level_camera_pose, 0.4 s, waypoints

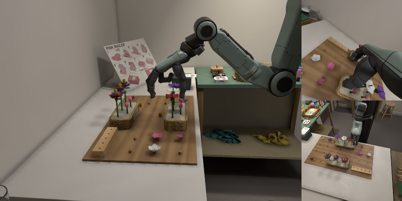R 49 307 930, -3 100 1, -98 -3 20, 88, tips 19 4 149, 31 109 150, 8 112 150, -13 48 80. Base. Camera 1261, -1 34 94, 100 4 0
R512577482497600501402497520088t500500500i500500500m500500500r500500500 B500500500

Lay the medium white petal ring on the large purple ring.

R507585468496600501404496527056t500517500i500484500m500482500
